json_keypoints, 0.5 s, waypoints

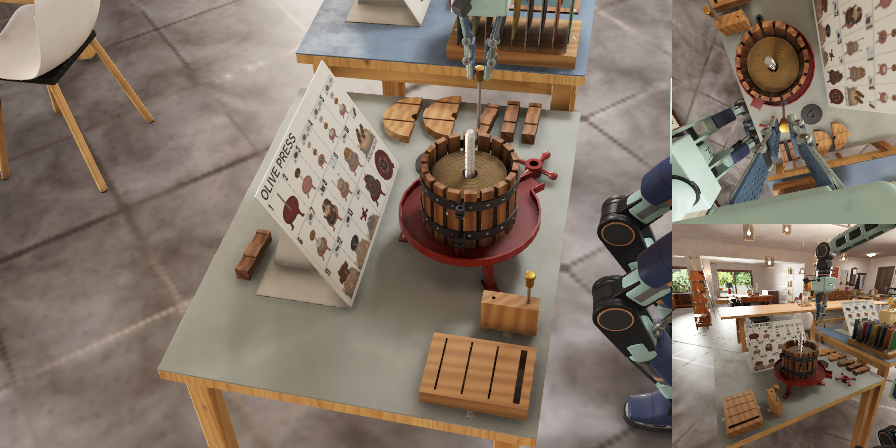R 455 191 355, 0 0 -100, 100 0 0, 16. Base. Camera 270 1527 1274, 25 -68 -69, -96 -26 -9
{"arm": {"points": [454.5, 191.7, 474.6, 436.8, 191.5, 354.6, 472.7, 191.3, 354.7]}, "base": [0.0, 0.0, 0.000]}

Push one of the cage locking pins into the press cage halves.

{"arm": {"points": [454.3, 193.2, 407.2, 444.5, 193.1, 287.2, 464.5, 193.0, 287.2]}}
